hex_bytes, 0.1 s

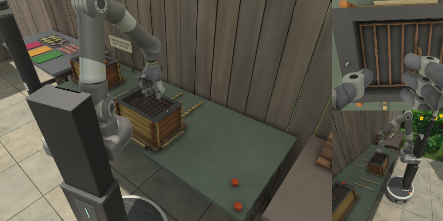R -96 724 1142, 0 100 0, -68 0 73, 45, tips 0 -35 176, 30 33 178, 0 33 178, -30 33 178. Base. Camera 1016, -2 59 80, 100 4 0

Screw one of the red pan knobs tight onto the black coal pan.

7F66DC84E7F57F282FB3E800800800800800800800800800800800800800800800
